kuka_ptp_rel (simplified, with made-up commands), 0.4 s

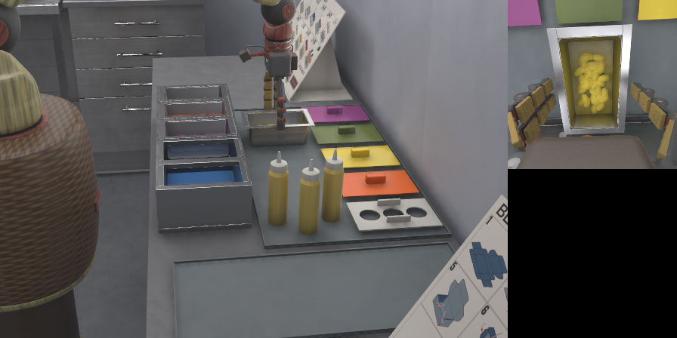R joints -29 36 32 71 0 41 27, 614 323 70, 1 0 -100, 4 -100 0, 118. Torso joints 355. Base. Camera 424 -1225 749, 8 88 -47, 100 -8 1

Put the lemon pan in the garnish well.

PTP_REL {A1 0.05, A2 0.13, A3 -0.13, A4 -0.17, A5 0.00, A6 0.19, A7 -0.05}
